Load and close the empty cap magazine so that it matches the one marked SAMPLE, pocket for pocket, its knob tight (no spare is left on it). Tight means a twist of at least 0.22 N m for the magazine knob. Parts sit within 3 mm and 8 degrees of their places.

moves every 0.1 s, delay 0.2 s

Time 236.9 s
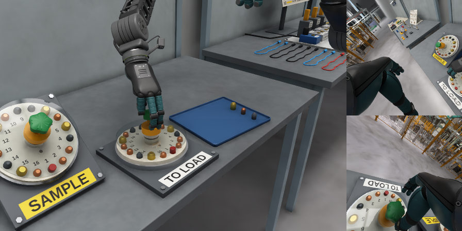C527 R488592428500600500537500407071t511498623i524585625m506585625r490540566e488516534 L539516400500600500568500573096t515512623i521394624m504394625r487393622e607539433

R513501500t507508501
R512500496t504511500
R511500492t501512500
R509500489t498513500
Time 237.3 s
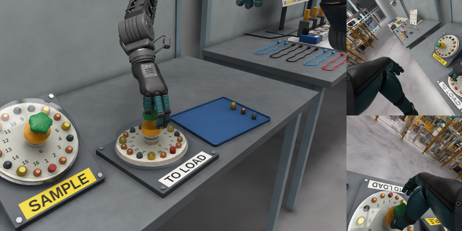C527 R492593430500600500536500407071t520499624i524585625m506585625r490540566e488516536 L539516400500600500568500573096t515512623i521394624m504394625r487393622e607539433

R505499487t496513500
R500499487t494512500
R495498487t492511500
R490499489t490507500
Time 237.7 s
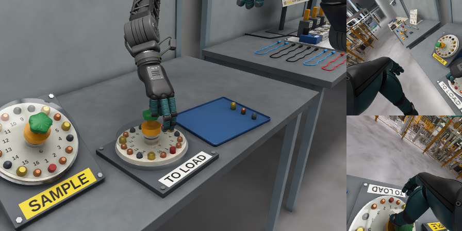C527 R496593426501600500536500407063t526507624i524585625m506585625r490540566e489517534 L540516400500600500568500573096t515512623i521394624m504394625r487393622e607539433

R487499493t488503501
R485500497t486497501
R485501502t485492500
R486502506t487488500
